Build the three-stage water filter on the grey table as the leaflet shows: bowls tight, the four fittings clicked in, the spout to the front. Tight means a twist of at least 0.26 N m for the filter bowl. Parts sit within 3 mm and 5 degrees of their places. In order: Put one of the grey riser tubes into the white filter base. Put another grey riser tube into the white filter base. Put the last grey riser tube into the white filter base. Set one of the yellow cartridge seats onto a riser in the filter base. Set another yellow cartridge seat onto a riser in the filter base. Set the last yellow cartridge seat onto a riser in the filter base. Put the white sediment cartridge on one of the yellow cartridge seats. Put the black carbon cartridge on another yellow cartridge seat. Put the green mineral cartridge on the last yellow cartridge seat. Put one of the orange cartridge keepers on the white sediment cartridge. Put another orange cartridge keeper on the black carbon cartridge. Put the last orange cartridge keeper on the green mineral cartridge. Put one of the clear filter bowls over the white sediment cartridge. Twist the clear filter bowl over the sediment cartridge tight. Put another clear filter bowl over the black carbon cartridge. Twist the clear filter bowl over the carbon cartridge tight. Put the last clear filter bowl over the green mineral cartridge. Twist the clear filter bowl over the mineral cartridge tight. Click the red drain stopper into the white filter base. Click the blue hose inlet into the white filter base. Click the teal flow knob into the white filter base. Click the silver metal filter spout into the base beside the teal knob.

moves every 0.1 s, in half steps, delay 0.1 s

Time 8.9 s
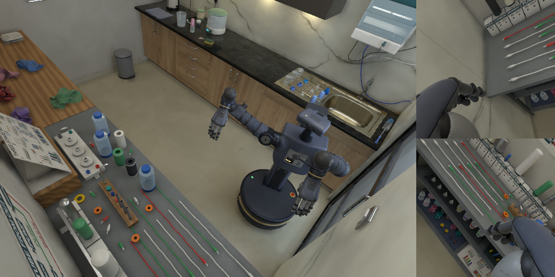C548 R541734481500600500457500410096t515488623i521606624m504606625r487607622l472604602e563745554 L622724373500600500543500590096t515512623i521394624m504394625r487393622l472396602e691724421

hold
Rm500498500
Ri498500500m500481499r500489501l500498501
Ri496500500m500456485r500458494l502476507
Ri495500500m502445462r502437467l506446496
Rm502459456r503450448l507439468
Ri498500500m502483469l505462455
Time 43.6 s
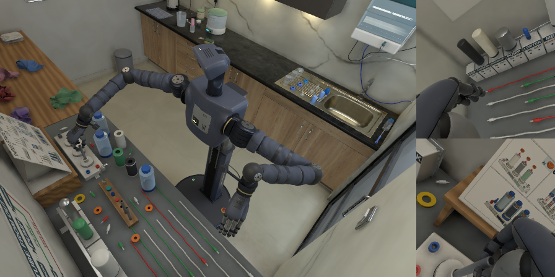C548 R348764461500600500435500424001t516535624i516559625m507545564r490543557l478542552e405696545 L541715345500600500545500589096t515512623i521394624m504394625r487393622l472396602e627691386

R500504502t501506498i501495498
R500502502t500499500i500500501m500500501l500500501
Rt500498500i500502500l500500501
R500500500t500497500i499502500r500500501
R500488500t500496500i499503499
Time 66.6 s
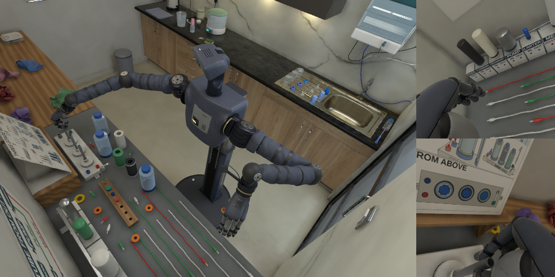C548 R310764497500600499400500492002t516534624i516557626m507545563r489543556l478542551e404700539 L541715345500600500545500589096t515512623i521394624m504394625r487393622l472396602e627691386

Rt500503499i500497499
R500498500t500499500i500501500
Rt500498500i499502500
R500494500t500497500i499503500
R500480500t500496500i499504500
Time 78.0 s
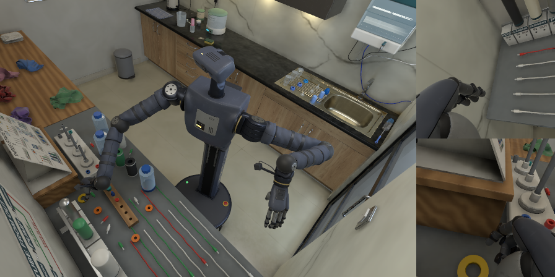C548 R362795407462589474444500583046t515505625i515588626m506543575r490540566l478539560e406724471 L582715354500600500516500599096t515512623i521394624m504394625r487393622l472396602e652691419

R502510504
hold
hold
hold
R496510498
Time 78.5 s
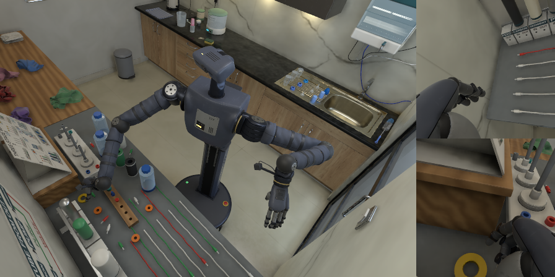C548 R362797408462589474443500583046t515505625i515588626m506543575r490540566l478539560e407724472 L582715354500600500516500599096t515512623i521394624m504394625r487393622l472396602e652691419

R492520496
R490524494
R490524494
R492524494
R492520496
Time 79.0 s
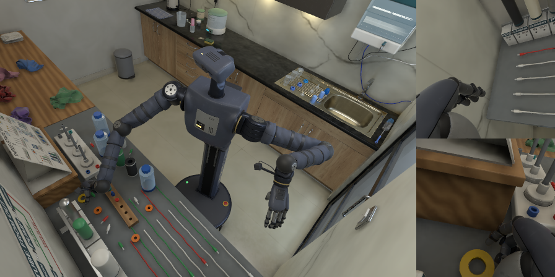C548 R359803407462589474444500583046t515505625i515588626m506543575r490540566l478539560e410727467 L582715354500600500516500599096t515512623i521394624m504394625r487393622l472396602e652691419

R494510496
hold
R500502500t500503500i501498500m500500499
Rt500508500i501493500m500500497r500500498l501501498
Rt500512500i501488500r500500497
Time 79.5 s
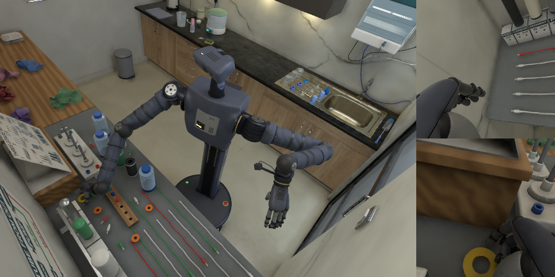C548 R359804406462589474443500582043t516507625i516586626m506544573r490540566l479539559e411728466 L582715354500600500516500599096t515512623i521394624m504394625r487393622l472396602e652691419

R498502500t499512500i500489500m500500497r500500497l501500497
Rt499512499i500489499m500500497r500500497l501500497
Rt499512498i500490498m500500497r500500497
Rt500512498i501489498m500500497r500500497l500500498
Rt500513498m500500497r500500497l500500498
R500502500i501489499m500500497l500500498
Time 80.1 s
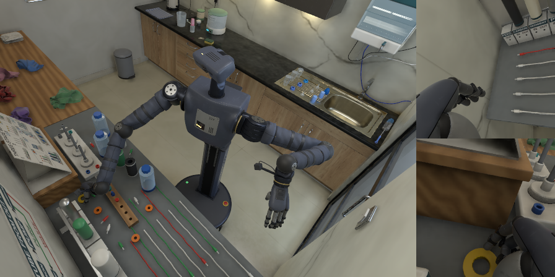C548 R359804406462589474444500583031t516514624i515578625m506544568r490540560l479539555e411728466 L582715354500600500516500599096t515512623i521394624m504394625r487393622l472396602e652691419

R500500500t500512499m500500497r500501497l500501498
R500486498
R502472498m500501497l500501498
R502462498
R502458498r499501499l500501499e482476508
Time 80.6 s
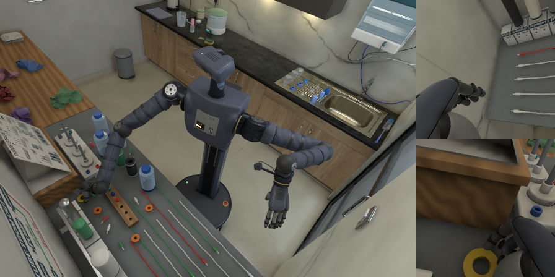C548 R359800406462589474443500582031t515515624i515578625m506544564r490541557l479541552e409726468 L582715354500600500516500599096t515512623i521394624m504394625r487393622l472396602e652691419

R502458496
R502458498
R502452498r500502499
R498442502
R498426510500502498500
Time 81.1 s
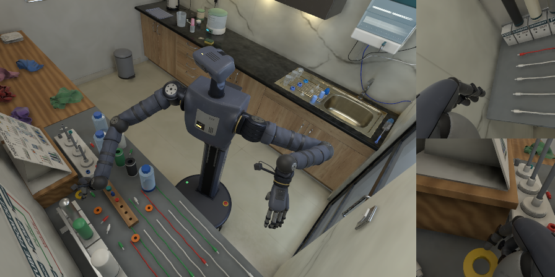C548 R360786405462589474443500582031t515515624i515578625m506545563r490543556l478541551e404720471 L582715354500600500516500599096t515512623i521394624m504394625r487393622l472396602e652691419

R494410518500504498500
R492404526500506500500e472456532
R490406534500506500500e474456536
R486412544500508500500e478462542
R484420554500510500500e480464546
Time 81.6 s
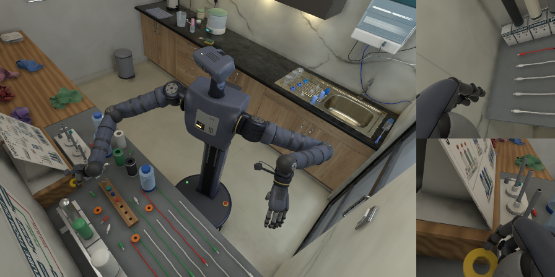C548 R357760413461589476448501585031t515515624i515578625m506545563r490543556l478541551e397709481 L582715354500600500516500599096t515512623i521394624m504394625r487393622l472396602e652691419

R482440568502512500500e484470556
R480462582502514500500e488478564
R478478592500518500500e490478568
R478488598500518500500
R482492600500518500500t502512499
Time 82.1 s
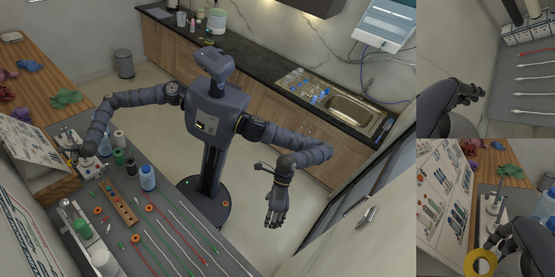C548 R352750434458589481459500591031t515515624i515578625m506545563r490543556l478541551e394702499 L582715354500600500516500599096t515512623i521394624m504394625r487393622l472396602e652691419

R484494598500518498500
R488496588500516498500
R490502574502514500500
R494516554502510500500
R496526534500506500500
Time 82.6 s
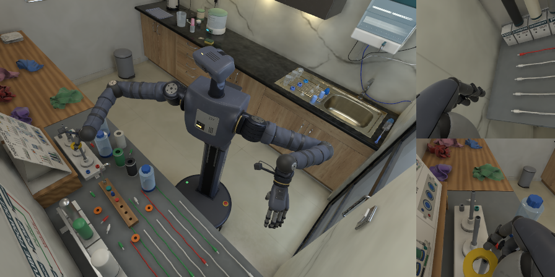C548 R348750458456589488473500596031t516515625i515578625m506545563r490543556l478541551e395698515 L582715354500600500516500599096t515512623i521394624m504394625r487393622l472396602e652691419

R498520514500504500500
hold
hold
R500498500
hold
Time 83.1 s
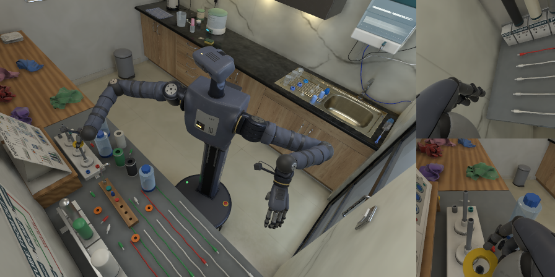C548 R348753461456589489475500597031t516515625i515578625m506545563r490543556l478541551e395698516 L582715354500600500516500599096t515512623i521394624m504394625r487393622l472396602e652691419

hold
R500512500
R498524500
R498534500
R500542502
R502562500
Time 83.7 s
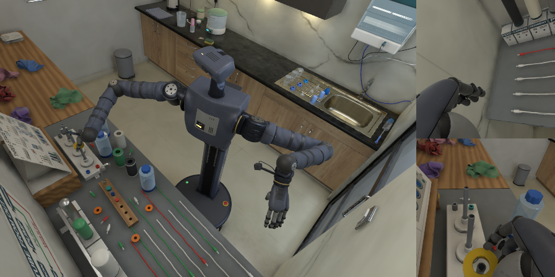C548 R347759461456589489475500597031t516515625i515578625m506545563r490543556l478541551e395700515 L582715354500600500516500599096t515512623i521394624m504394625r487393622l472396602e652691419

R502582500
R500590500e502528478
R500588500e502528476
R500572500
R502552500
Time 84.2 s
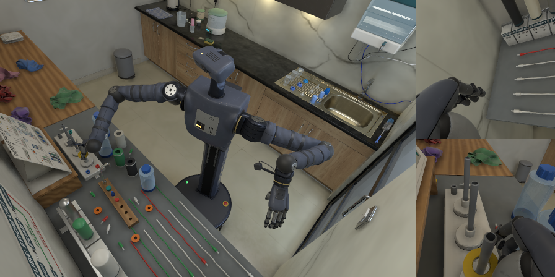C548 R347783461456589489475500597031t516515625i515578625m506545563r490543556l478541551e396708510 L582715354500600500516500599096t515512623i521394624m504394625r487393622l472396602e652691419

R502536500
R500530500
R500528500
R500524502
R502514500
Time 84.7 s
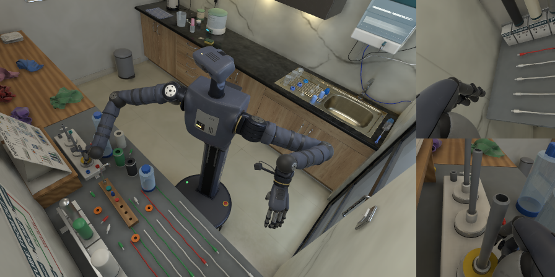C548 R347791461456589489475500597031t516515625i515578625m506545563r490543556l478541551e397712507 L582715354500600500516500599096t515512623i521394624m504394625r487393622l472396602e652691419

hold
R500502500
Rt499511498
Rt499508499i500491499
R500500500t500503500i500497500
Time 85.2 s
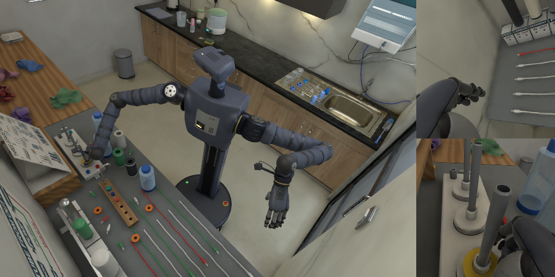C548 R348792461456589489475500597032t516515624i515579626m506545563r490543556l478541551e397713507 L582715354500600500516500599096t515512623i521394624m504394625r487393622l472396602e652691419

Rt500499500i500501500
R500498500t500498500i500502500
R500494500t500497500i500503500
R498476500t500496500i500504500
R500456500500498500500t500492500i500508500m500499505r500498504l500499502
R506428502500496500500t499494500i500506500m500498507r500499503l501498505
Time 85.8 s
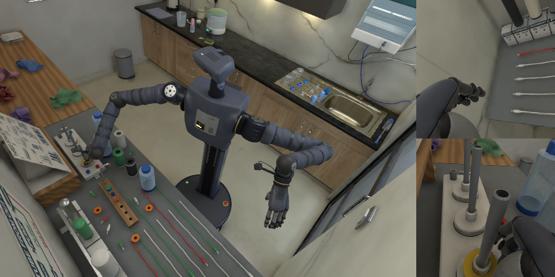C548 R348789461456589489475500597038t516511625i515583626m506545563r490543556l478541551e397710509 L582715354500600500516500599096t515512623i521394624m504394625r487393622l472396602e652691419

R512406504500494500500m500499509r500498507l500499504
R518396508500488500500r500500504
R524394510500484500500m500501504r500500504l500500502
R530396512500482500500r500500502
R532400510500482498500r500500502
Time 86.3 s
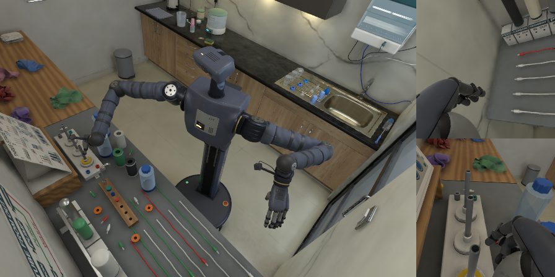C548 R354759463458589483463500593045t515505624i515588626m506544573r490541564l478540557e397697522 L582715354500600500516500599096t515512623i521394624m504394625r487393622l472396602e652691419

R528414510500484498500l500500502
R522432508500486500500r500499501
R516466506502488500500r500499501
R512494504502492500500r500499501l501500501
R506504502500496500500
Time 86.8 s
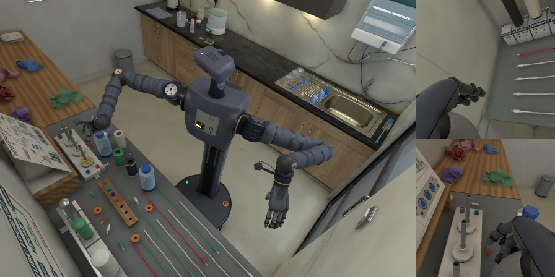C548 R359744465460589479452500588045t515505624i515588626m506544574r490540565l478540559e399690530 L582715354500600500516500599096t515512623i521394624m504394625r487393622l472396602e652691419

Rl501499501
R500500500
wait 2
B500500504
B500500511
B500500520
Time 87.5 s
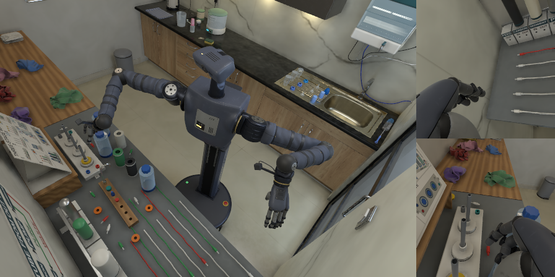C548 R360745463461589478451500587045t515505624i515588626m506544574r490540566l479539560e399690529 L583715355500600500516500599096t515512623i521394624m504394625r487393622l472396602e653691420

R500500498 L502500500 B500500528
B500500536
R502498498 B500500543
L502500500 B500500549
R502500498 B500500555
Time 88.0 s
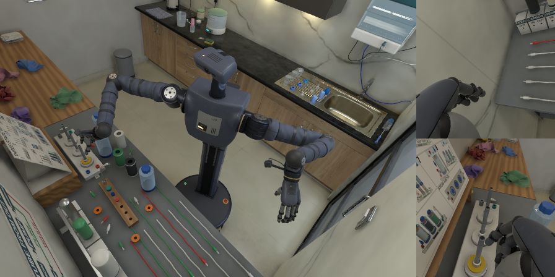C548 R364745441464589473440500580045t515505624i515588626m506544574r490540566l479539560e394690509 L600715362500600500503500600096t515512623i521394624m504394625r487393622l472396602e661691439

L502500502 B500500561
B500500567
B500500571
B500500574
B500500577
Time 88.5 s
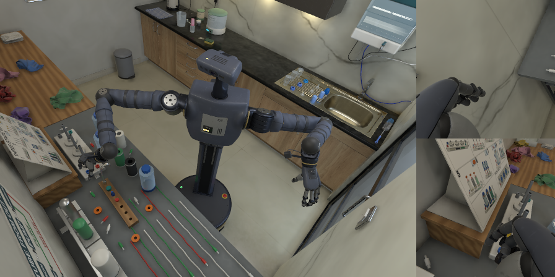C548 R384745396473589464420500560045t515505624i515588626m506544574r490540566l479539560e392690472 L631715386500600500475500597096t515512623i521394624m504394625r487393622l472396602e669692474

R500500500 B500500580
B500500581
B500500582
B500500581
B500500580
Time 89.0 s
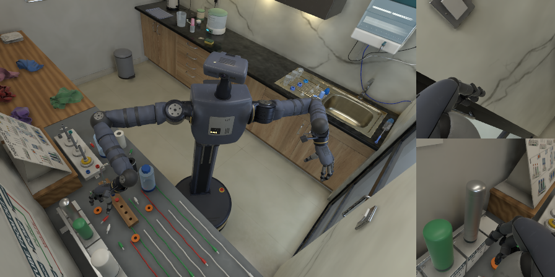C548 R414745358484589458406500535045t515505624i515588626m506544574r490540566l479539560e403690429 L655715417500600500449500586096t515512623i521394624m504394625r487393622l472396602e666692516

B500500579
R500500500 B500500577
B500500573
B500500568
B500500563
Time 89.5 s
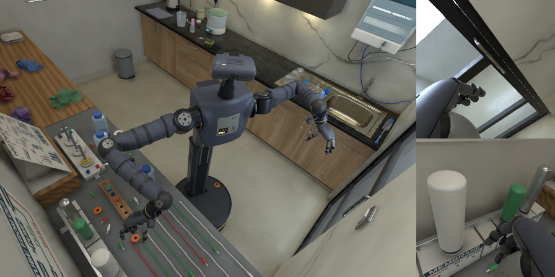C548 R457745329497589455400500507045t515505624i515588626m506544574r490540566l479539560e425690395 L670715456500600500426500567096t515512623i521394624m504394625r487393622l472396602e651692553

B500500558
R498500500 B500500552
B500500545
R498500500 B500500538
L500500498 B500500531
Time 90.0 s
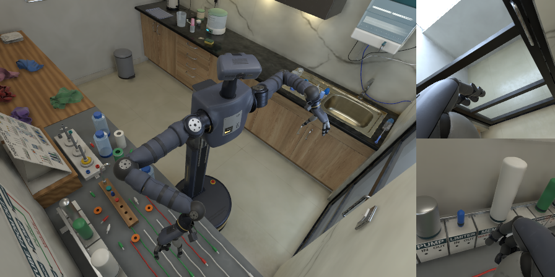C548 R490745317506589455401500486045t515505624i515588626m506544574r490540566l479539560e444690376 L673715484500600500414500551096t515512623i521394624m504394625r487393622l472396602e636692574

R498500500 B500500523
B500500515
R496500502 L500500498 B500500507
B498500502
R498500500 B493500500
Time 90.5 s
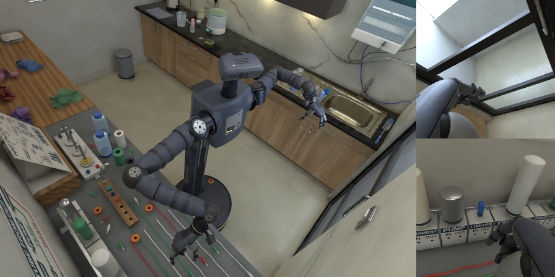C548 R500745315509589456402500480045t515505624i515588626m506544574r490540566l479539560e449690372 L673715493500600500411500546096t515512623i521394624m504394625r487393622l472396602e632691579

B486500499
L496498504 B479500499
B473500500
B467500500
B462500500
